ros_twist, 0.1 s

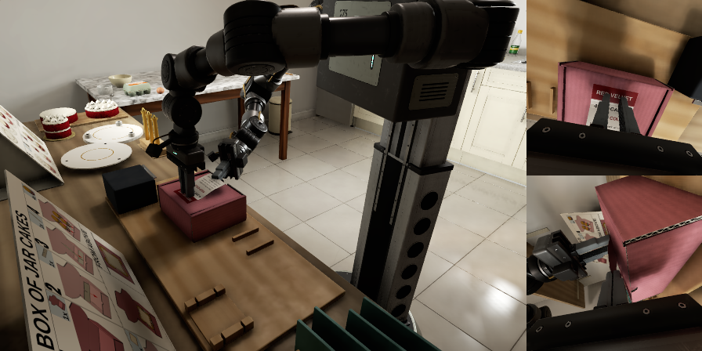R 465 -67 106, 61 78 -12, -13 -5 -99, 0. L 549 -32 100, 3 1 -100, 32 -95 0, 17. Base. Camera 626 727 528, -31 -83 -46, -94 34 1

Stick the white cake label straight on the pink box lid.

right_twist: {linear: {x: 0.000, y: 0.000, z: 0.000}, angular: {x: 0.00, y: 0.00, z: 0.00}}
right_gripper: {position: 0.012}
left_twist: {linear: {x: 0.000, y: 0.000, z: 0.000}, angular: {x: 0.00, y: 0.00, z: 0.00}}
left_gripper: {position: 0.017}
cmd_vel: {linear: {x: 0.000, y: 0.000}, angular: {z: 0.00}}
